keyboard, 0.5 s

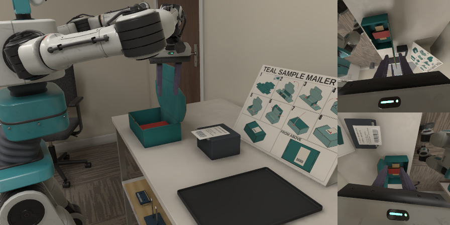R -16 242 926, -9 95 29, -98 -3 -20, 44. L -50 169 1200, 24 77 -59, 93 -1 36, 36. Base. Camera 462, -2 33 95, 100 5 0

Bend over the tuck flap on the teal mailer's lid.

R> d59 r13 w18 q8
